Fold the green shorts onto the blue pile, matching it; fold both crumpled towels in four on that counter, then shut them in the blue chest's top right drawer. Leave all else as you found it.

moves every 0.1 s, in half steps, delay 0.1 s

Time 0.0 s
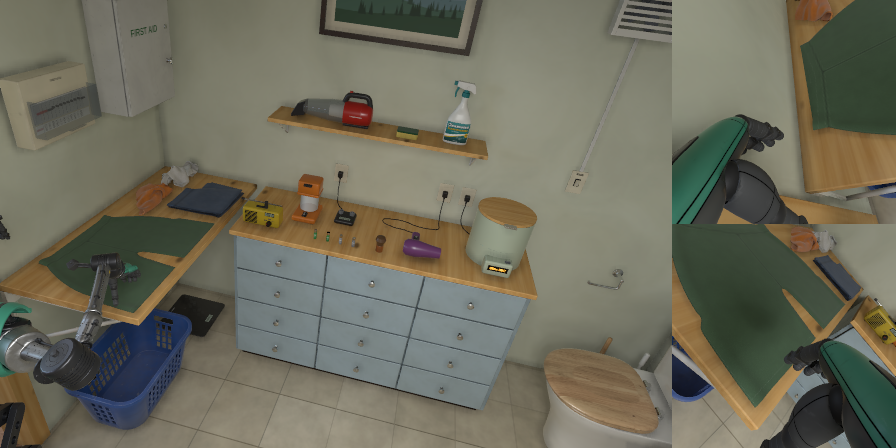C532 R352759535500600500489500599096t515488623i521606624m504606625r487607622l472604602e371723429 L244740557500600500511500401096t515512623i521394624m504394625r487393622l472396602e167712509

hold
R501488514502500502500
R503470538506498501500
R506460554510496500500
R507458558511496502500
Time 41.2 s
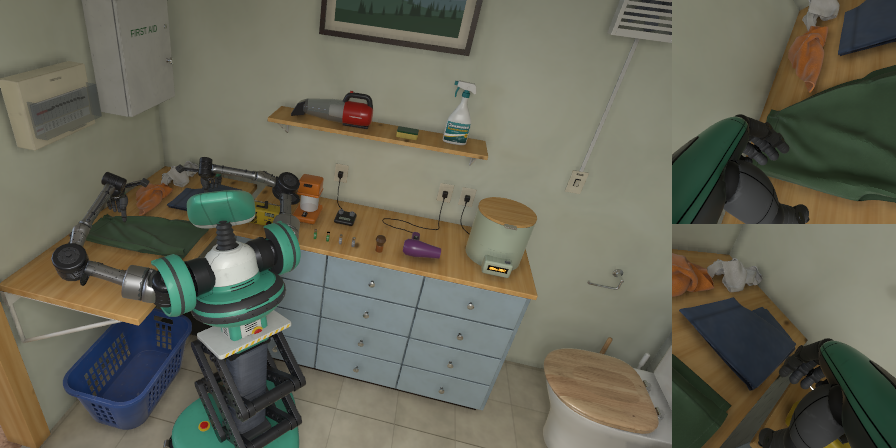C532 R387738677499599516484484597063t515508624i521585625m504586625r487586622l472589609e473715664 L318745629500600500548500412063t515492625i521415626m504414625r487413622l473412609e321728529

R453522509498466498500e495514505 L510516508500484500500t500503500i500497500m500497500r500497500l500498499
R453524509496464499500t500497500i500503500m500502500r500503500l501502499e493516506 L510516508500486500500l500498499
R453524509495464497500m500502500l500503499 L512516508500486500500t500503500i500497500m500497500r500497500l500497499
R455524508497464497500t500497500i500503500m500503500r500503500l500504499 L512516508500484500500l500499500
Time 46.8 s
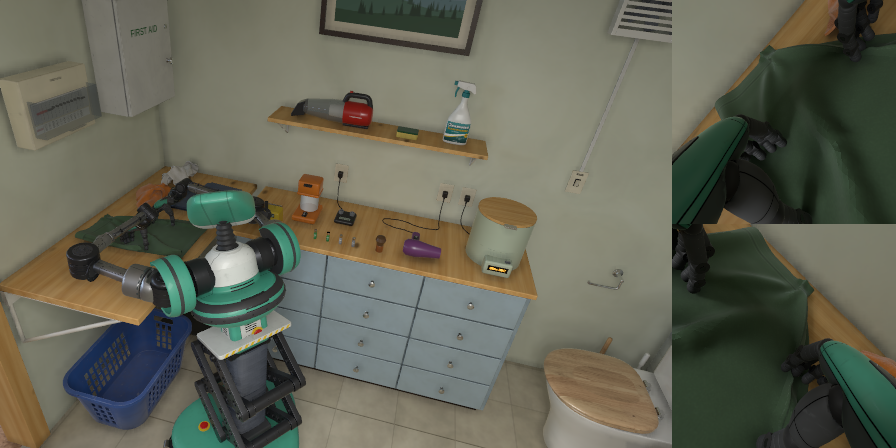C532 R335785683500600500401500511074t515505625i521592626m504595625r487591622l473593608e440744659 L323785639500600500587500450071t515493626i521408626m504406625r487407622l472406607e322738544

Rt501519499i500490500m500493500r500498500 Lt502470496i500517500m500510500r500503500l500503502
Rt502526497i500486500m500491500r500497500l500497501 Lt501478495i500514498m500510499r500506500l500506502
Rt501520497i500488500m500491500r500494500l500494501 Lt501486495i500515497m500513499r500508500l500506501
Rt501512497i500489498m500488499r500489500l500490501 Lt500501499i500507498m500507500r500505500l500503500
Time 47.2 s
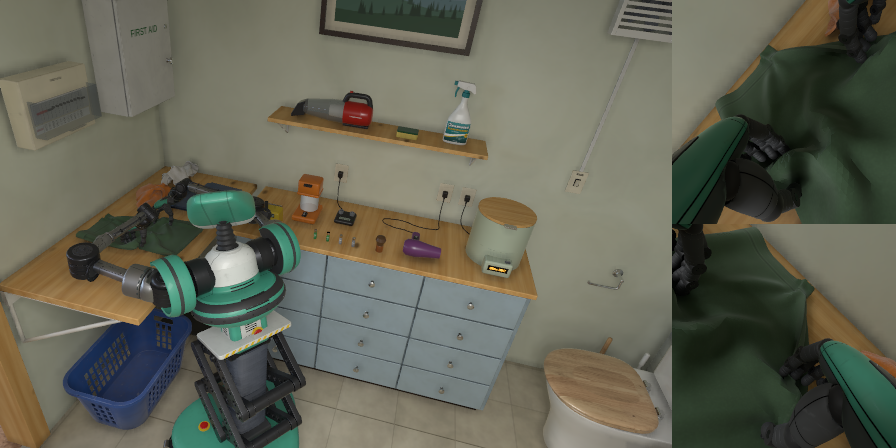C532 R335785683500600500401500511041t516527624i521580626m504586625r487587622l473588609e439744659 L323785639499600500587501450028t517464621i521424625m504419624r487414622l472412609e322738544

Rt500503499i500490499m500488500r500486500l500487500 Lt499519503i500494500m500497501r500499500l500499500
Rt499498500i500493499r500487500l500488500 Lt498531504i500485501m500489501r500495500l500497500
Rt499497501i500496500m500495500r500491500l500492500 Lt499529502i500485501m500489501l501499500
Rt499497501m500496500r500494500l500495500 Lt499523499i500488499m500491500l500499500
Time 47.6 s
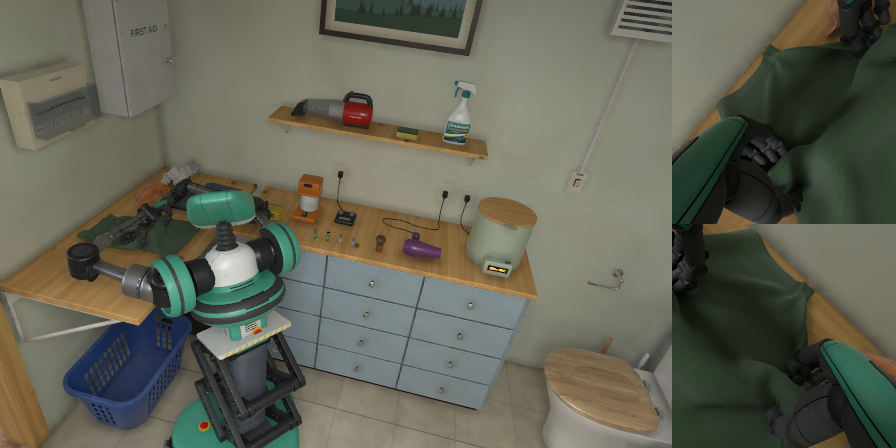C532 R335785683499600500401499511031t516528623i521573625m504576625r487571622l473574610e440744659 L323785639499600500587501450060t515489625i521414626m504414625r487411622l473410609e322738544

Rt499496501l500497500 Lt500515498i500493499m500494500
Rr500498500l500497500 Lt500509499i500495499
Lt500499500i500502500m500501500r500502500l500502500
Rt499494501i500503501m500502501r500504500l500503501 Lt500493501i500505500m500503500
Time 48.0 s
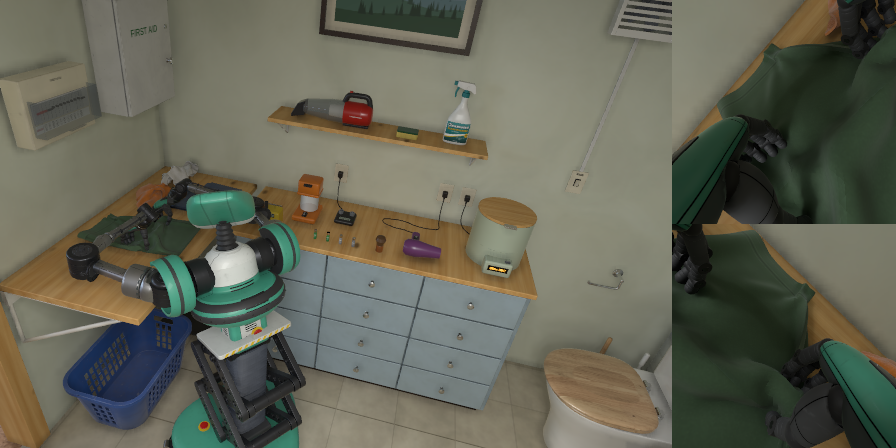C532 R335785683499600500401499511032t516526624i521572625m504574625r487568622l472570610e440744659 L323785639499600500587501450078t515502624i521408625m504411625r487411622l472410609e322738544

Rt499487501i500509501m500508501r500512500l500513501 Lt500492501l500501500
Rt499483501i500513500m500512500r501513500l501515500 Lt500496501m500501501r500503500l500501500
Rt500485500i500513500m500511500r500513500 Lt501485500i500508500m500504500r500506500l500505500
Rt500488499i500510499m500508499r500509500l500507498 Lt502474498i500514500m500507499
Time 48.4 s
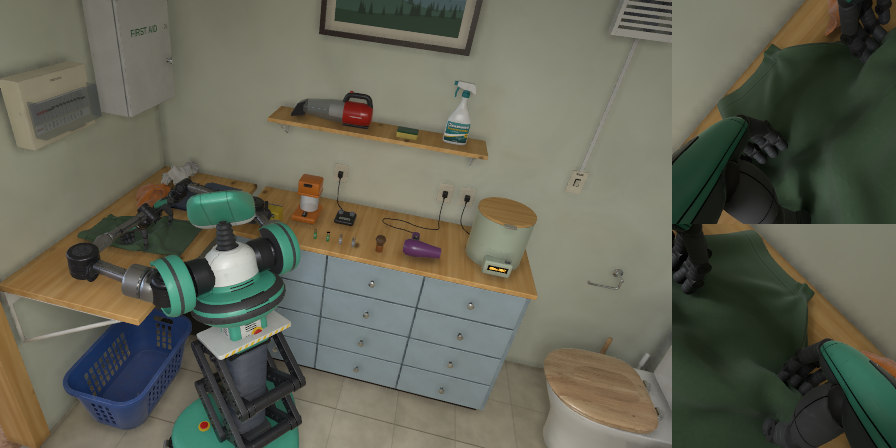C532 R335785683500600500401500512058t515511625i521583626m504584625r488582622l473585610e440744659 L323785639499600500587501450066t515494625i521414625m504413625r487415622l473413609e322738544

Rt500491499i500507499m500505499 L500504500500500498500t502472497i500515500m500509499r500504500l500504500
Lt501484498i500511500m500509500r500507500l500507500
Rt500496500m501502500l500501500 Lt500495499i500508499m500509500r500511500l500510500
Rt500502501i500497501m500498501r500498500l500498500 Lt499501500r500510500l500509500
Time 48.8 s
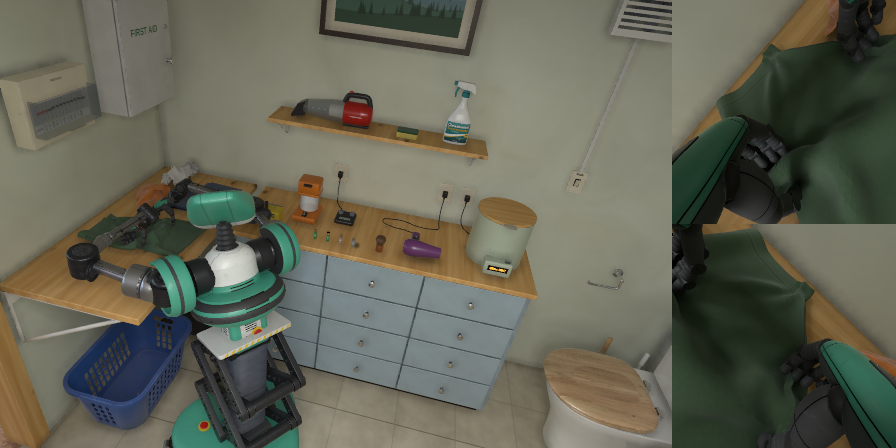C532 R335786683500600500401500512070t515504624i521589625m504589624r487587622l472589609e440744659 L323785639500600500587500450032t516471623i521426625m504422624r487422622l473421609e322738544

Rt500508501i500495501m500498501r500495500l500495500 Lt499505501i500501500m500501500r500503500l500502501
Rt501522499i500488500m500494500l500496500 Lt499513502i500493501m500494501r500492500l500496501
Rt502535494i499482498m500491499 Lt499517502i500488501m500491501r500488500l500488500
Rt503536492i499480498m500489499r500496500l500497500 Lt500516501i500488500m500491501r500489500
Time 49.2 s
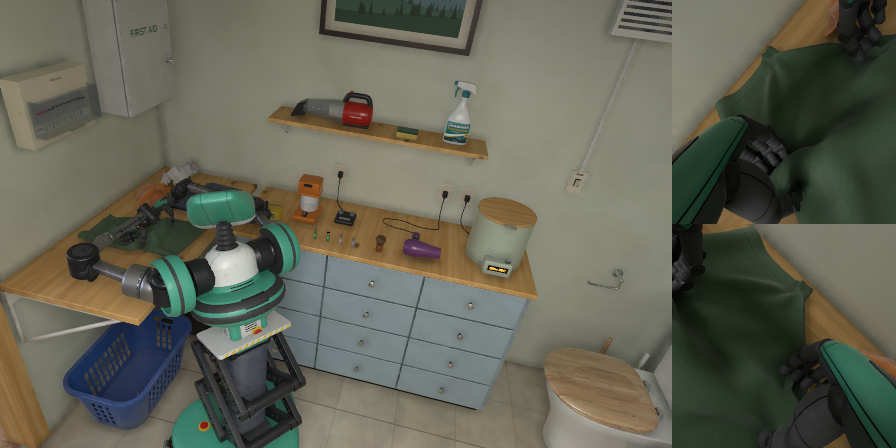C532 R335785683500600500401500512042t515523623i521577625m504583624r487583622l472584609e440744659 L323785639500600500587500450045t515482624i521423625m504421625r487421622l472420610e322738544

Rt502521495i500485498m500489499r500491500l500492500 Lt500512500i500490500m500493501l500493499
Rt500502500i500492499m500491500r500488500l500488500 Lt500508500i500493500r500498500
Rt499493503i500496500m500493500r500488500l500488500 Lt500506499m500496500
Rt499493503r500492500l500492500 Lt500499500i500501500m500501500r500502500l500502500
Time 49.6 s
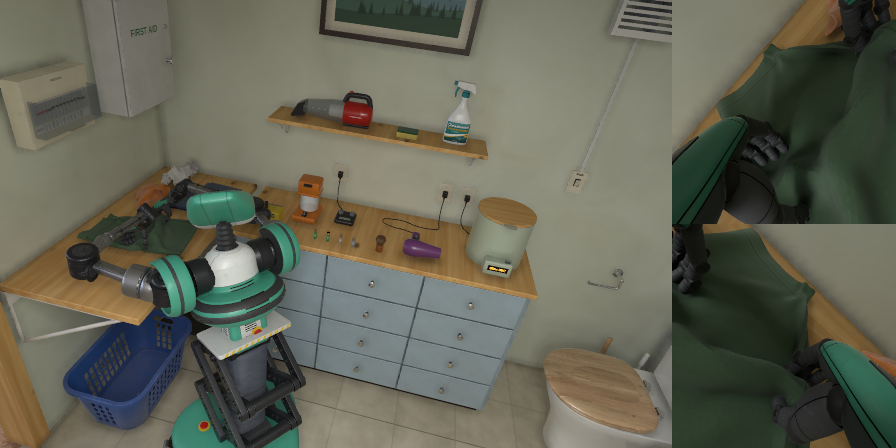C532 R335786683500600500401500511015t517540620i521566624m504573624r487572622l472574609e440744659 L323785639500600500587500450063t515493624i521414625m504416625r487416622l472414609e322738544

Rt499490503i500503501m500500501r500499500l500500501 L500506500t500492500i500503500r500505500l500505500
Rt499483503i500511501m500506501r500509500l500508501 Lt501478499i500510500m500505500
Rt499478502i500516501m500510500r500511500l500514500 Lt502467494i499517499m500509499
Rt499481502i501515501m500509501r500511500 Lt503469492i499518497m500511498r500504500l500504500
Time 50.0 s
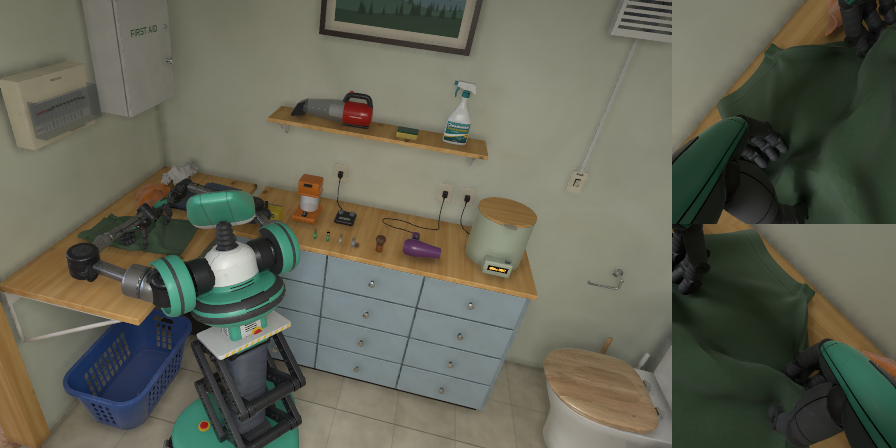C532 R335785683500600500401500511031t516526623i521570625m504575625r487573622l472575610e440744659 L323785639500600500587500450046t515480624i521420625m504419625r487420622l472418609e322738544

Rt499485500i501512500m500507500r500507499l500506499 Lt501484496i500513498m500511499r500509500l500509500
Rt499489500i501508500 Lt500500501i500506499m500508500r500511500l500511500
Rt500492500i500506500m501503500 Lt499507504i500502501r500509500l500509500
Rt500500501i500499500m500498500r500498500l500498500 Lt499507503r500506500l500506500
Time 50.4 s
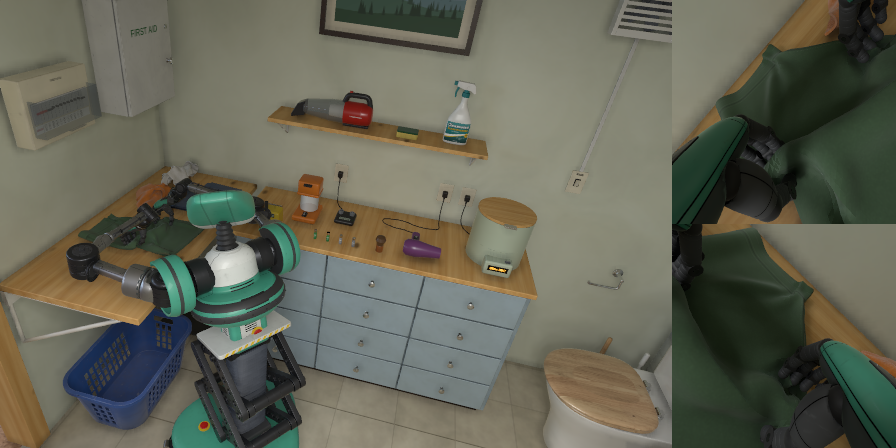C532 R335785683500600500401500512060t515509624i521583625m504583625r487582621l472584609e440744659 L323785639500600500587501450017t516463621i521433624m504430624r487431622l472430609e322738544

Rt501509500i500497500m500499500r500496500l500496500 Lt499508502i500498500m500500501r500500499l500499500
Rt501523498i499490500m500495500 Lt499514502i500492501m500494501r500492500l500492500
Rt503535492i499484498m500492499 Lt499518502i500489501m500491501r500489500l500489500
Rt503534490i499482497m500490498r500497500l500497500 Lt500516501i500489501m500491500r500490500l500491500
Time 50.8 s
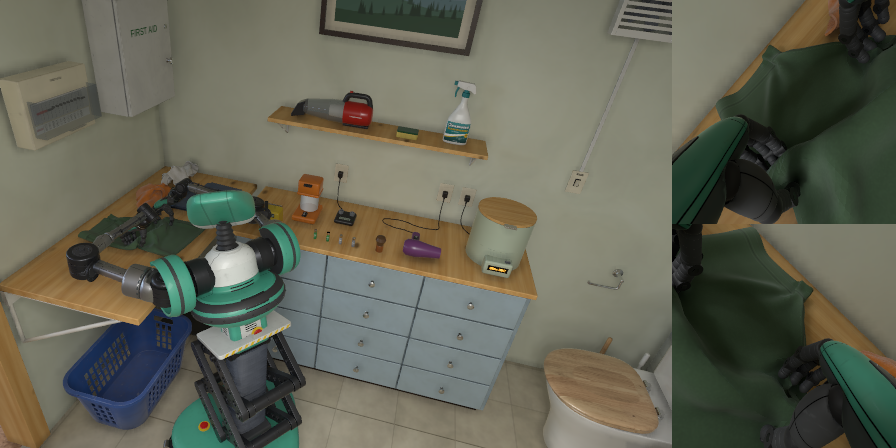C532 R335785683500600500401500512033t516528623i521574625m504579625r487578621l472580609e440744659 L323785639500600500587501450035t515477624i521427625m504426625r487426622l472424609e322738544

Rt501518495m500491499r500493500l500493500 Lt500512500i501491500m500492500l500494500
Rt499499502i500495500r500491500l500492500 Lt500509500i501493500
Rt499493504i500497501m500496501r500492500l500492500 Ll500499500
Rt499493503i500499501r500495500 Lt500499501i500501501m500501501r500502500l500502500
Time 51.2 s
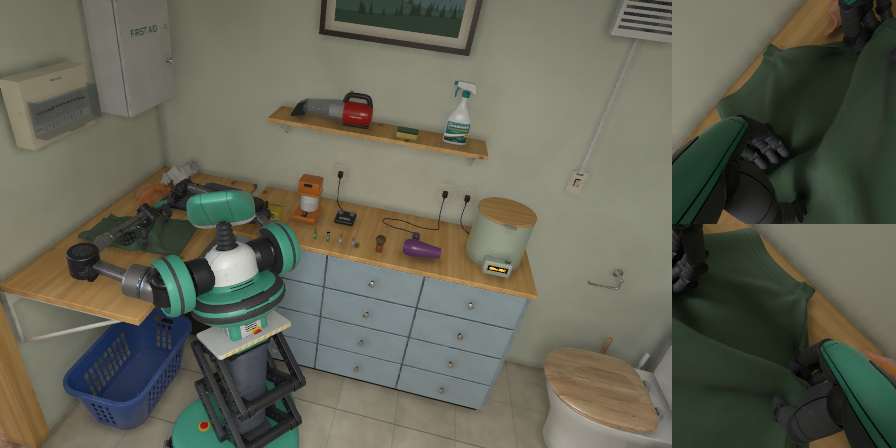C532 R335786683500600500401500511014t517540620i520567624m504572624r487570621l472572609e440744659 L323785639500600500587500450053t515488624i521420625m504420625r487420621l472418609e322738544

Rt499492502i500502500m500499500r500500501l501500500 Lt500492500i500503500m500501500r500504500l500505500
Rt499486503i500507501m500503501r500506500l500506500 Lt501478497i499509499m500504500l500504500
Rt499482502i501510501m500505500r500509500l500509500 Lt503466492i499516497m500508499r500503500
Rt499484502i501509501m500505501l500508500 Lt503469491i500517497m500509498r500504500l500503500
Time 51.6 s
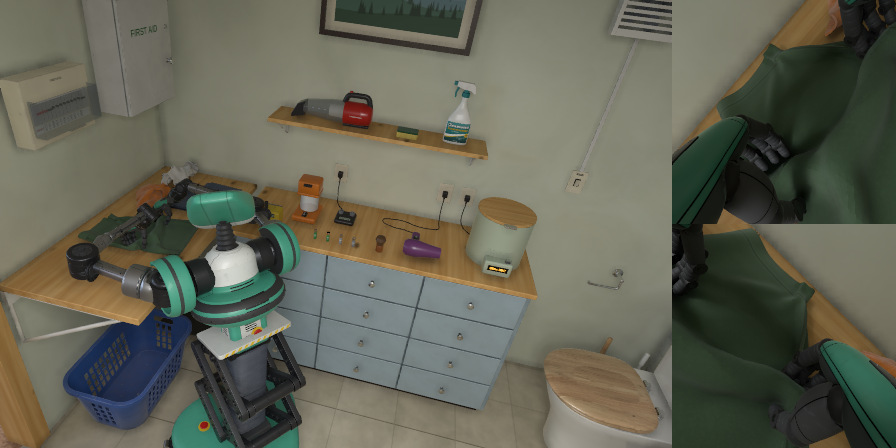C532 R335785683500600500401500511030t516527624i521571625m504573625r487573622l472575609e440744659 L323785639500600500587500450028t516469622i520428624m504424624r487424622l472423609e322738544

Rt499487501i501508501m500504501r500504500 Lt501486496i500510498m500508499r500506500l500506500
Rt499490500i500506500m501503500 Lt499502502i500504500m500505500r500508500l500508500
Ri500505500 Lt499507504i500501501m500503501r500507500l500507500
Rt500499500i500502500m500501500r500497500l500497500 Lt499507503
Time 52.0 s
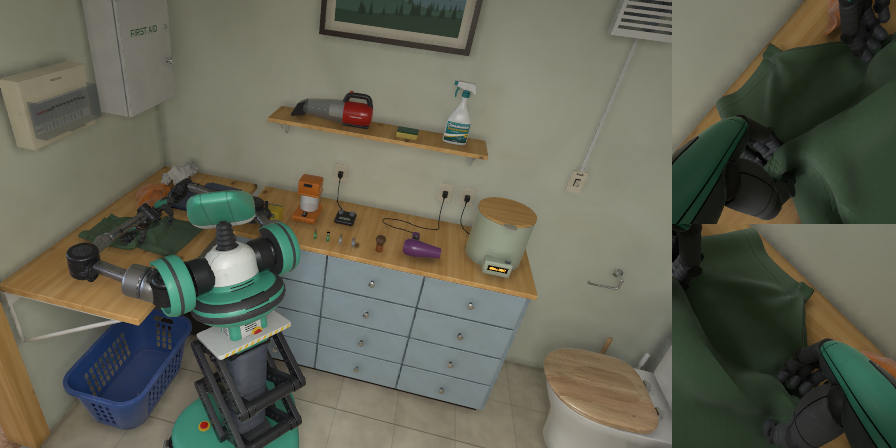C532 R335785683500600500401500512048t515515624i521577625m504578625r487577622l472579609e440744659 L323785639500600500587500450013t516461621i521435624m504430624r487433622l472431609e322738544

Rt501511500i500495500m500497500r500494500l500494500 Lt499508502i500498500m500500501r500500501l501500500
Rt502524496i500489499m500493499 Lt499513502i500494501m500497501r500495500l500495500
Rt503535491i499483497m500490498 Lt499515502i500492501m500496500r500492500l500492500
Ri499485497m500491498r500497500l500497500 Lt500513502i500492502m500496501l500493500
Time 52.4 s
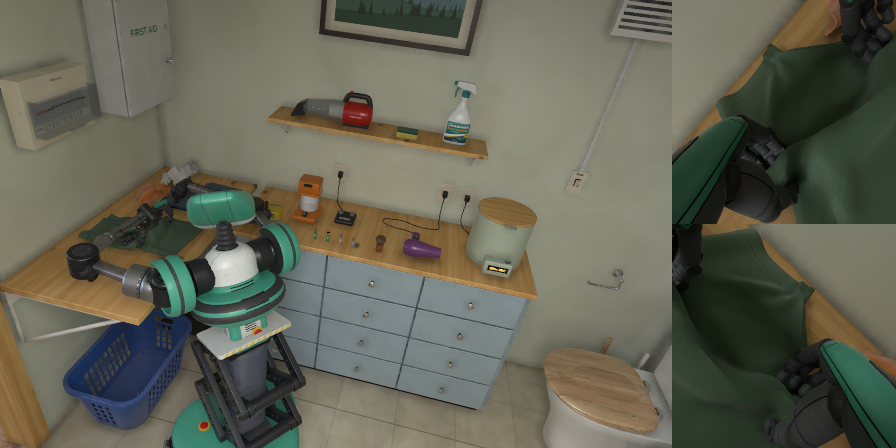C532 R335786683500600500401500512027t516530623i521570625m504573624r487571622l472574609e440744659 L323785639500600500587500450025t515471623i521432624m504429625r487431622l473429609e322738544

Rt501510497i500492498m500494499r500495500l500494500 Lt500510501i500493501m500496501
Rt499498502i500496500m500496500r500494500l500493500 Lt500508501i500493501m500497501
Rt499495503i500498501m500497501r500495500
Rt499494502i500499500r500497500l500497500 Lt500499500i500499500m500501500r500502500l500502500
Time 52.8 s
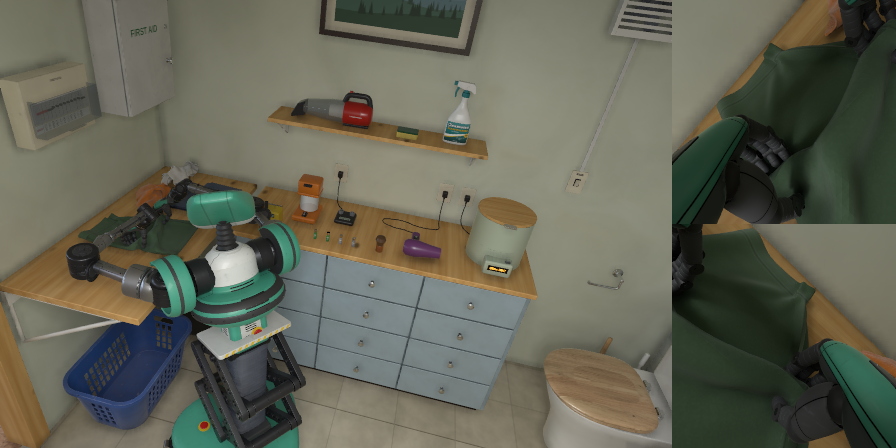C532 R335786683500600500401500511012t516539621i521564624m504568624r487565622l472567609e440744659 L323785639500600500587500450042t515483625i521426625m504426625r487426622l473424609e322738544

Rt499493502i500501500m500499500r500501500l500501500 Lt501491499i500503500r500506500l500506500
Rt499489502i500505501m500502500r500505500l500505500 Lt501483497i500508499m500504499l500506500
Rt499486502i500508501m500504500r500508500l500508500 Lt502477495i500511498m500506499
Rt499487502i500508501 Li500510498r500503500l500503500
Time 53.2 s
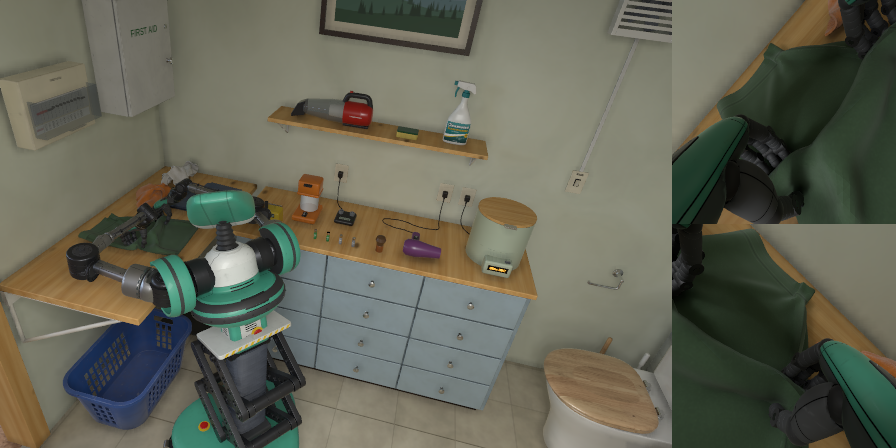C532 R335786683500600500401500511023t515530623i521566625m504570625r487569622l472571609e440744659 L323785639500600500587500450021t516467622i521433625m504429624r487431622l473429609e322738544

Rt499489502i500507501m500503501 Lt500494499i500505499m500504500r500504500l500504500
Rt500492501i500506501 Lt499503501i500502500r500504500l500505500
Lt499505502i500501500r500504500l500504500
Rt500499500i501500500m500498500r500497500l500498500 Lt499505501
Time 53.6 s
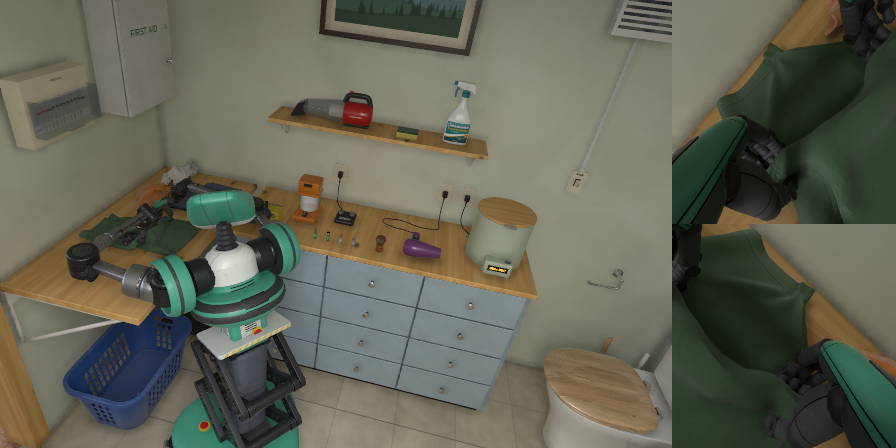C532 R335785683500600500401500512035t515522624i521571625m504572625r487572622l472574609e440744659 L323785639500600500587500450015t516464622i521436624m504432625r487435622l473434609e322738544

Rt500508499i500497499r500494500l500495500 Lt500505502i500499501r500500499l500499500
Rt501518497i500492499m500496499 Lt500507502i500496501m500499501r500496500l500496500
Rt502526493i500488498m500494498 Lt500508502i500495501r500494500l500494500
Rt502521493i500489497m500494498r500498500l501497500 Lt500508501i500495501l500495500
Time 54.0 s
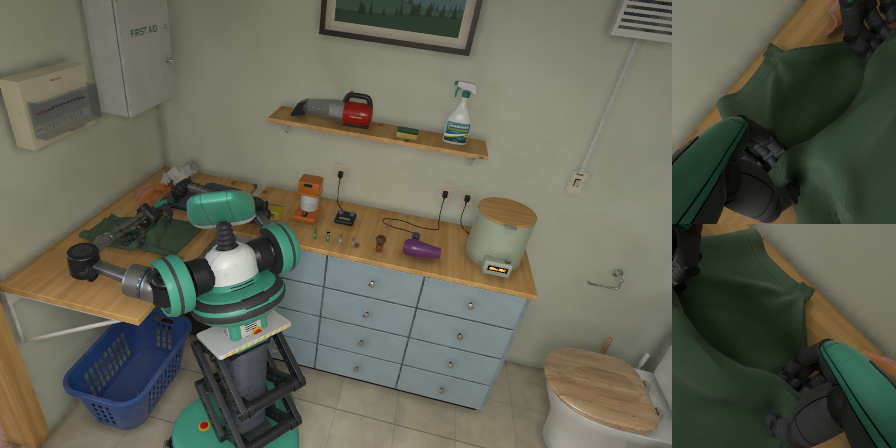C532 R335786683500600500401500512021t515532623i521566625m504569625r487567622l472569609e440744659 L323785639500600500587500450021t515470624i521435625m504432625r487434622l473432609e322738544

Rt501508498i500494499r500497500l500496500 Lt500507501i500495501
Rt500500501i500497500m500497500r500497500l500496500 Lt500503500i500498500m500502500r500501500l500501500
Rt500499501i500498500r500497500 Lt500499500m499500500r500503500l500502500
Rt500498501i500499500r500497500l500498500 Lt500493499i500502500m500501500r500506500l500506500
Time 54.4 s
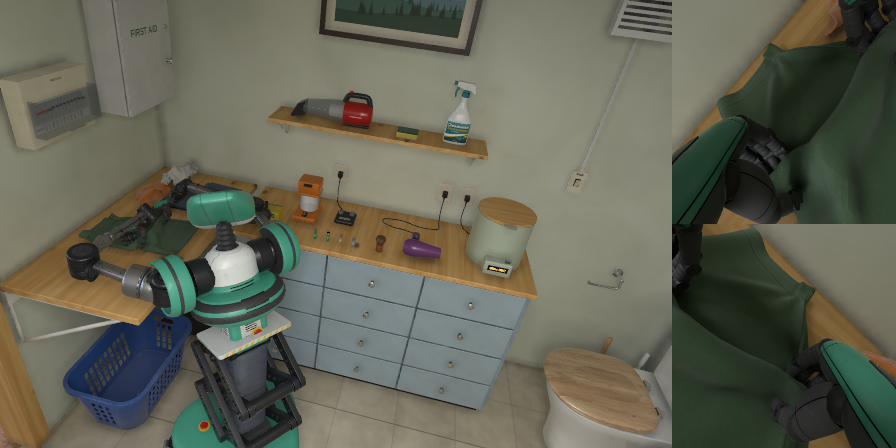C532 R335786683500600500401500511011t516539622i521563624m504567625r487563622l472565609e440744659 L323785639500600500587500450027t515475624i521433625m504432625r487432622l473430609e322738544

Rt499497501l500498500 Lt501487497i500505499m500503499
Rt499496501i500501500m500498500 Lt502481494i500509498m500505498
Rt499496501r500499500 Lt501486496i500507498m500504499
Rt500498501 Lt501490497i500506499m500504499r500501500l500501500
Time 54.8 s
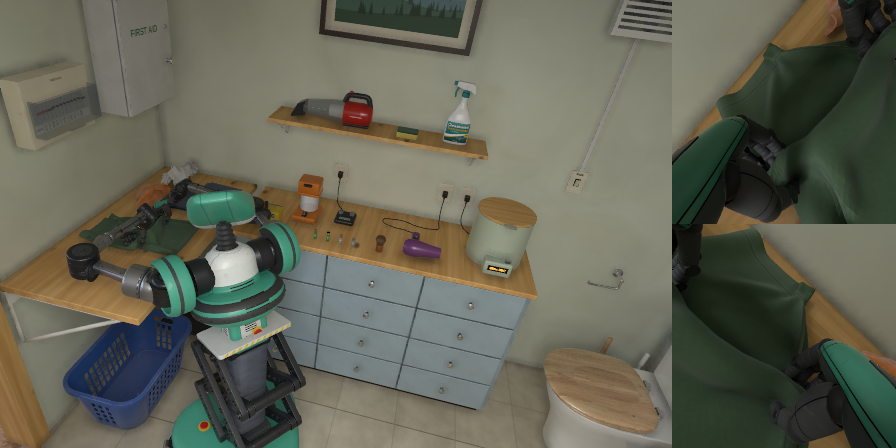C532 R335786683500600500401500511014t516536623i521563624m504566625r487561622l472563609e440744659 L323785639500600500587500450010t516461621i521438624m504434624r487437622l473435609e322738544

Rt500503500i500498500m500497500 Lt501486495i500509498m500505499
Rt501510497i499495499m500496499 Lt502482492i500512496m500507498r500502500l500502500
Rt502520492i499489497m501492498l500499500 Lt502478490i499515495m501508498r500503500l500503500
Rt503526488i499486495m501490497r500499500 Lt503478489
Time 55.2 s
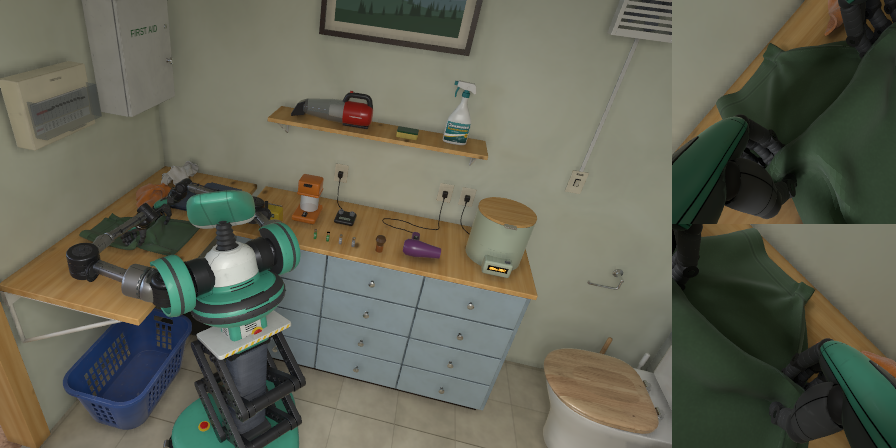C532 R335786683500600500401500511009t516539622i521561624m504565625r487561622l472563609e440744659 L323785639500600500587500450005t516459621i521439624m504439623r487438622l472437609e322738544

Rt503526487i500485495l500498500 Lt503477488i499516494m500506498r500503500l500502500
Rt503526487i500485495m500490497r500498500 Lt503476488i499517494m500507498l500502500
Ri499484494m500489496r500498500l501498500 Lr500503499
Rt503527486r500497500 Lt503475488i500518494l500502500
Ri499483494m501489496l500498500 Lt503475487m500508497r500503499
Lt503474487i500519493
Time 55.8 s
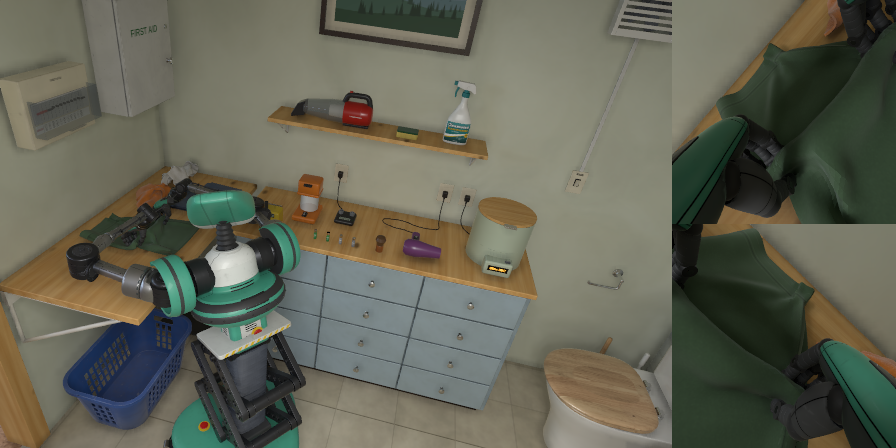C532 R335785683500600500401500511006t517540622i522559625m504563625r487558622l472559609e440744659 L323785639500600500587500450004t517458622i522439625m504440624r487442622l472441609e322738544

Rt503528486 Lr500503500l500501500
Rt503529485i498483493m500489496r500498499l500499500 Li498519493m501508497l500501500
Lt503473486l500501500
Ll500501500
Rm501489496 Li499520492m500509497
Ri500482493
Lr501502499
Rr500498500 Lr501503499l500501500
Rl500499500
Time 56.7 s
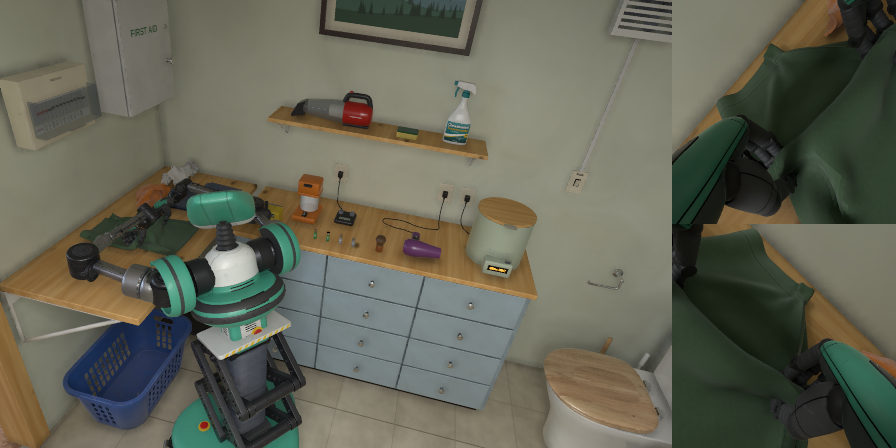C532 R335785683499600500401499511006t517540623i522559625m504562625r487557622l472558609e440744659 L323785639500600500587500450004t516459622i520439625m504441624r487443622l472443609e322738544

L500504498t503472486
R502498502 L500498498
R502488502 L500490500
R502480502m500489496 L500482500i500521492m501509496
R502476500t503530485m500489496 L502476500t504472485
